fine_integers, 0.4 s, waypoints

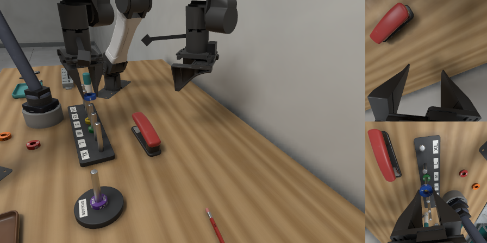R 189 -30 132, -2 3 -100, -67 -75 0, 29. L 386 113 142, 7 5 -100, 4 100 5, 75. Camera 528 -489 372, -18 85 -50, 97 25 6
18872,-3049,13210,-29192,11152,481,2895,38607,11341,14237,585,30701,769,7500

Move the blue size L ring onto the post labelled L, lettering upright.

21175,-5859,12001,-28542,12596,465,2683,38579,11300,14254,585,30725,768,7500
